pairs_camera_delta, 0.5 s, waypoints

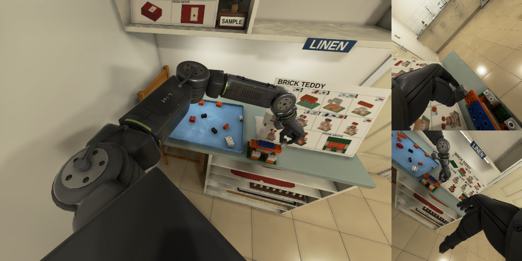R 379 179 168, 0 66 75, 34 -71 62, 81, tips 13 -10 103, 18 89 104, 3 90 105, -11 90 102, -24 88 86. L 363 45 530, 0 66 75, -96 -22 20, 3, tips 13 -28 104, 13 -50 105, 6 -38 53, -8 -35 47, -18 -35 43. Base. Head 43 49. Camera 540, 0 -66 -75

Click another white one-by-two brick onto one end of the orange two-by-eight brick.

R: position x=+0 y=+0 z=+0 rotation rx=-0.1 ry=-0.1 rz=+0.3 thumb thumb_x=+0 thumb_y=+0 thumb_z=+0 | L: position x=+0 y=+16 z=+18 rotation rx=+0.0 ry=+0.3 rz=-2.3 grip=-3 thumb thumb_x=+4 thumb_y=-29 thumb_z=-14 index index_x=+6 index_y=+28 index_z=-15 middle middle_x=+0 middle_y=+0 middle_z=+0 ring ring_x=+0 ring_y=+0 ring_z=+0 little little_x=+1 little_y=+1 little_z=+1 | base forward=+0 left=-1 turn_left=+0.1 | head pan=-0.1 tilt=+0.0
